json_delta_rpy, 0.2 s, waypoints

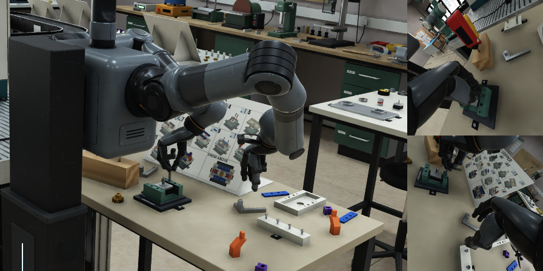R 383 -247 125, 1 0 -100, 57 82 0, 53, tips 17 12 124, 27 81 125, 6 81 125, -13 40 67. L 330 16 97, 0 0 -100, 64 -77 0, 0, tips 17 -38 123, 24 -54 125, 6 -50 124, -13 -41 58. Base. Camera -892 -1221 734, 71 64 -29, 69 -72 8

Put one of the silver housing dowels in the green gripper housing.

{"right": {"position": {"x": 0.1, "y": 0.7, "z": 0.2}, "thumb": {"thumb_x": 0.1, "thumb_y": -0.2, "thumb_z": 0.0}, "index": {"index_x": -0.1, "index_y": -0.7, "index_z": 0.0}, "middle": {"middle_x": 0.0, "middle_y": -0.8, "middle_z": 0.0}, "ring": {"ring_x": -0.2, "ring_y": 0.2, "ring_z": -0.8}}, "left": {"position": {"x": 0.0, "y": 0.0, "z": -2.0}, "thumb": {"thumb_x": -0.2, "thumb_y": -5.0, "thumb_z": -2.0}, "index": {"index_x": 0.0, "index_y": 3.7, "index_z": -1.3}, "middle": {"middle_x": 0.0, "middle_y": 2.2, "middle_z": -0.8}, "ring": {"ring_x": 0.1, "ring_y": -0.1, "ring_z": -0.1}}}
